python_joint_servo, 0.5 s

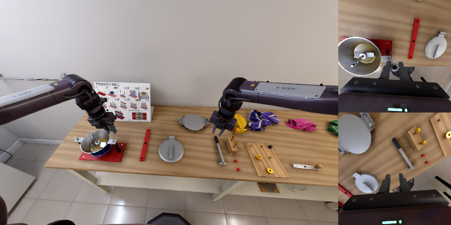R joints 108 35 -126 87 -66 16 -9, 540 -222 201, 0 0 -100, -50 -87 0, 24. L joints 100 62 -109 92 -76 11 -60, 497 340 213, 0 -14 -99, 0 -99 14, 23. Torso joints 882. Base. Head 4 45. Camera 138 8 735, 71 5 -71, 7 -100 0
right.servo_j([1.889, 0.607, -2.192, 1.525, -1.144, 0.280, -0.152])
right.gripper.move(0.024)
left.servo_j([1.749, 1.085, -1.897, 1.600, -1.324, 0.197, -1.048])
left.gripper.move(0.023)
torso.move(0.882)
base.move(0.000, 0.000, 0.000)
head.move(0.075, 0.781)

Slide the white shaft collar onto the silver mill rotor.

right.servo_j([1.894, 0.608, -2.190, 1.528, -1.149, 0.282, -0.152])
left.servo_j([1.849, 1.153, -2.020, 1.537, -1.320, 0.246, -1.185])
left.gripper.move(0.000)
torso.move(0.879)
